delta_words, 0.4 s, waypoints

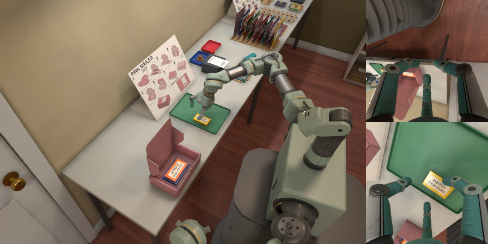R 83 1028 989, -24 96 15, 81 29 -51, 73, tips 0 -44 146, 39 22 146, -39 23 147. L 29 930 317, 8 93 37, -18 38 -91, 35, tips 0 26 147, 23 -13 147, -22 -13 146. Base. Camera 1105, 0 75 66, 100 0 0

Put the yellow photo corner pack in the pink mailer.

R down 54 away 1 open 1t500500500i500500500m500500500 L right 0 open 1t500500500i500500500m500500500 B500500500
